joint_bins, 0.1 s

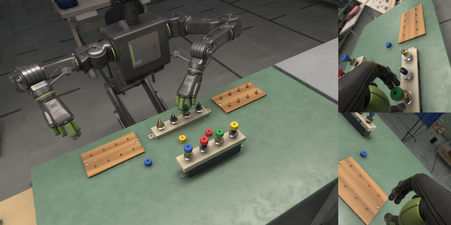R joints 71 93 -43 105 95 -80 5, 401 -464 147, -1 0 -100, 99 15 -1, 25, tips 15 27 125, 23 66 125, 6 67 125, -10 41 66, -21 38 59. L joints 100 23 -88 93 97 -59 3, 480 -42 81, 0 1 -100, -38 92 1, 34, tips 15 -22 125, 24 -71 125, 6 -72 125, -10 -41 63, -21 -39 58. Torso joints 279. Base. Camera 1113 -468 743, -65 35 -67, 55 83 -10

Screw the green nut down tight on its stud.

128 128 128 128 128 128 128 66 128 128 128 128 128 128 128 128 128 128 128 128 128 128 128 135 126 121 137 107 124 178 91 128 128 128 128 128 128 128 128 128 128 128 128 128 128 128 128 128 128 128
